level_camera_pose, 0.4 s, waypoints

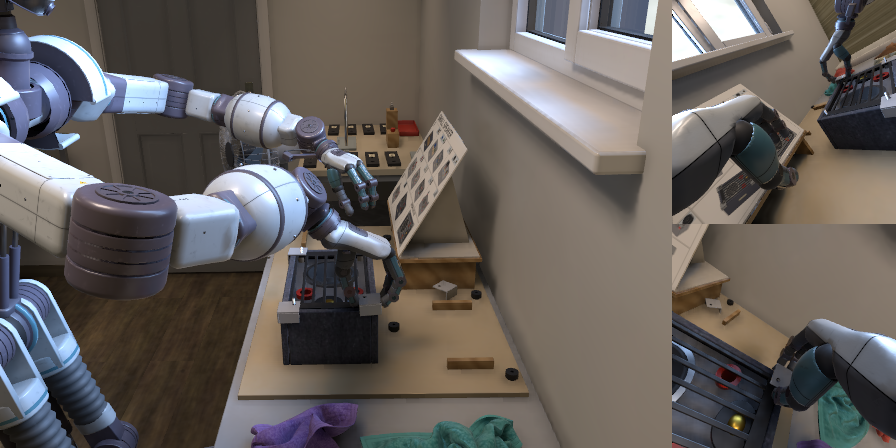R 52 583 1099, 7 100 -1, 100 -7 0, 37, tips 21 27 153, 34 84 155, 9 84 155. L 42 554 1541, 31 88 -35, -57 47 67, 58, tips 22 -18 153, 34 -97 155, 9 -97 155. Base. Camera 1588, -1 37 93, 100 3 0
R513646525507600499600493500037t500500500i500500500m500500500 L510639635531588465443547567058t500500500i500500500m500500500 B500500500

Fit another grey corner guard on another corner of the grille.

R514647525502600503600498499023t503519496i499490498m499490497 L510639635531589465443546568059
